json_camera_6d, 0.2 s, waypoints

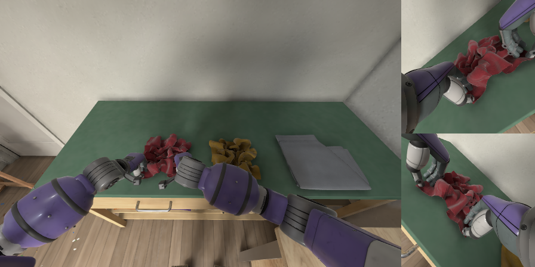R -72 159 613, 0 66 75, -29 -72 63, 10, tips 15 35 124, 21 60 125, 4 60 125, -12 60 122. L -234 158 614, 0 66 76, -8 75 -65, 11, tips 15 -33 124, 21 -59 126, 4 -59 126, -13 -60 121. Base. Head 0 49. Camera 713, 0 -66 -75
{"right": {"position": [-0.072, 0.159, 0.613], "rotation": [-0.958, 0.213, -0.190, -0.286, -0.723, 0.629], "gripper": 0.010, "thumb": [0.015, 0.035, 0.124], "index": [0.021, 0.060, 0.125], "middle": [0.004, 0.060, 0.125], "ring": [-0.012, 0.060, 0.122]}, "left": {"position": [-0.234, 0.158, 0.614], "rotation": [0.997, 0.060, -0.055, -0.081, 0.753, -0.653], "gripper": 0.011, "thumb": [0.015, -0.033, 0.124], "index": [0.021, -0.059, 0.126], "middle": [0.004, -0.059, 0.126], "ring": [-0.013, -0.060, 0.121]}, "base": [0.000, 0.000, 0.000], "head": [0.001, 0.851]}

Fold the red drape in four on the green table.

{"right": {"position": [-0.068, 0.163, 0.613], "rotation": [-0.958, 0.214, -0.189, -0.285, -0.723, 0.629], "gripper": 0.011, "thumb": [0.015, 0.034, 0.125], "index": [0.020, 0.059, 0.125], "middle": [0.004, 0.060, 0.125], "ring": [-0.012, 0.060, 0.122]}, "left": {"position": [-0.241, 0.162, 0.615], "rotation": [0.997, 0.060, -0.054, -0.081, 0.750, -0.657], "gripper": 0.016, "thumb": [0.015, -0.031, 0.126], "index": [0.022, -0.063, 0.126], "middle": [0.004, -0.061, 0.127], "ring": [-0.013, -0.060, 0.121]}, "base": [0.000, 0.000, 0.000], "head": [0.001, 0.851]}
